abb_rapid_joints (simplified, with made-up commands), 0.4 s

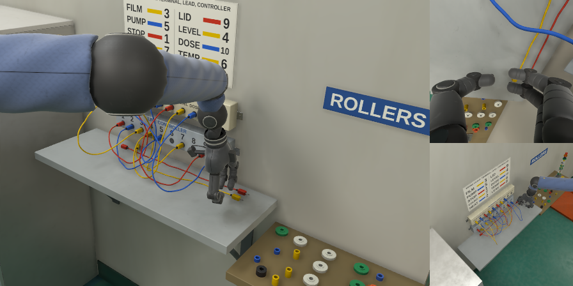R joints 92 45 -110 79 -62 -3 100, 937 -429 46, 23 -1 -97, 89 41 20, 23, tips 0 -23 158, 15 22 160, -15 22 160. Torso joints 735. Base. Camera 162 -1105 697, 66 61 -43, 70 -72 5
MoveAbsJ [92.4,45.3,-109.9,78.6,-62.0,-3.0,99.8], v10, fine, tool0;
g_MoveTo 22.9;
Set_thumb [0.0,-23.3,158.2];
Set_index [15.2,21.9,159.9];
Set_middle [-15.2,22.2,160.1];
Set_torso [734.8];
Set_base [0.0,0.0,0.0];

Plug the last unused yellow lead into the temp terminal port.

MoveAbsJ [89.9,39.5,-108.1,69.5,-64.1,-4.4,109.7], v150, fine, tool0;
g_MoveTo 23.1;
Set_index [15.2,21.6,160.0];
Set_middle [-15.2,22.1,160.2];
Set_base [0.2,0.0,0.0];
